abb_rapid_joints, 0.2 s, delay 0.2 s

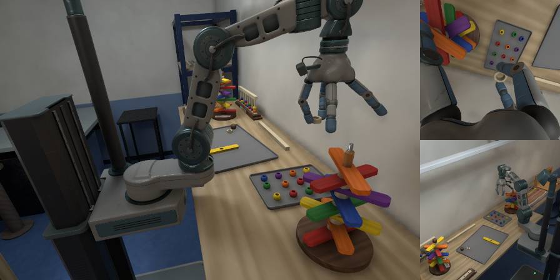R joints 10 8 10 73 0 97 -78, 568 -137 282, 0 0 -100, 50 87 0, 140, tips 0 -126 136, 32 0 163, 0 32 163, -126 0 136. Torso joints 589. Base. Camera 178 -643 498, 14 90 -42, 98 -19 -8
MoveAbsJ [9.6,8.0,10.1,72.9,0.4,97.1,-77.9], vmax, fine, tool0;
g_MoveTo 139.5;
Set_thumb [0.0,-126.4,135.6];
Set_index [32.3,0.0,163.0];
Set_middle [0.0,32.2,163.3];
Set_ring [-126.1,0.0,135.7];
Set_torso [589.1];
Set_base [0.0,0.0,0.0];

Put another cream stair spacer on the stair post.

MoveAbsJ [16.9,10.8,20.4,52.0,0.6,107.7,-70.2], vmax, fine, tool0;
g_MoveTo 136.8;
Set_thumb [0.0,-125.7,135.1];
Set_index [29.3,0.0,162.4];
Set_middle [0.0,30.2,161.9];
Set_ring [-125.9,0.0,135.8];
